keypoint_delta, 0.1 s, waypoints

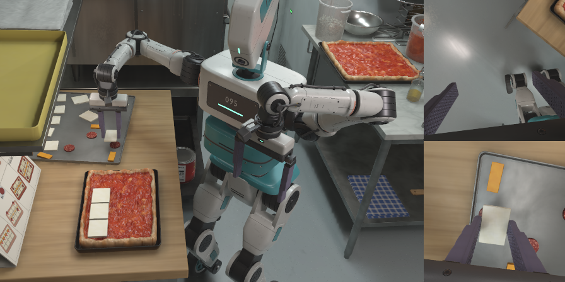R -305 1059 1460, 0 100 1, -100 0 -4, 45. L 176 810 933, 0 100 0, -78 0 63, 128. Base. Camera 1114, 4 59 81, 100 -7 0

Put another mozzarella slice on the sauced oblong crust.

R500493474496500494505500502 L500500500500500500500501500 B500500500
